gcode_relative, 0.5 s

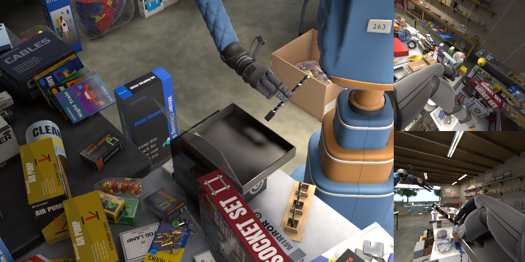R 312 -321 341, 39 76 -52, 81 -1 59, 9, tips 17 34 122, 25 60 124, 6 59 123, -13 42 56. L 580 80 520, -6 -86 -50, -99 -2 16, 96, tips 17 13 122, 29 -106 124, 6 -107 125, -18 -107 121. Camera 1415 -426 1311, -70 -10 -71, -8 100 -6

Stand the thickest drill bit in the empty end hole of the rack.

T1 G91 G1 X-2.2 Y38.1 Z-18.1 A17.1 B3.2 C-9.9 S0.0
